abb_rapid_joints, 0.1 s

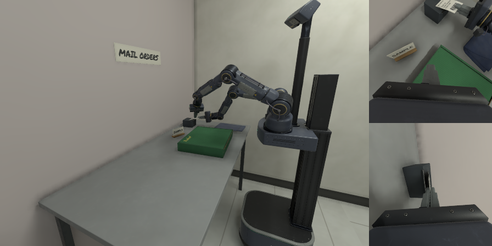R joints -5 86 -50 69 -7 -55 -57, 761 -312 101, 98 3 -18, 18 1 98, 0. L joints -7 60 8 65 -5 37 -44, 671 9 194, 31 -43 -85, -81 -59 1, 0. Torso joints 584. Base. Camera 124 1295 520, 43 -86 -27, -90 -45 -2
T_ROB_R: MoveAbsJ [-4.8,86.5,-49.8,68.7,-7.2,-55.1,-57.0], vmax, fine, tool0;
T_ROB_R: g_MoveTo 0.2;
T_ROB_L: MoveAbsJ [-6.5,59.7,7.9,65.0,-5.3,36.7,-44.3], vmax, fine, tool0;
T_ROB_L: g_MoveTo 0.0;
Set_torso [584.4];
Set_base [0.0,0.0,0.0];

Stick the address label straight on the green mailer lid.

T_ROB_R: MoveAbsJ [-5.2,85.8,-49.9,70.3,-7.4,-55.9,-56.9], vmax, fine, tool0;
T_ROB_R: g_MoveTo 0.0;
T_ROB_L: g_MoveTo 4.4;
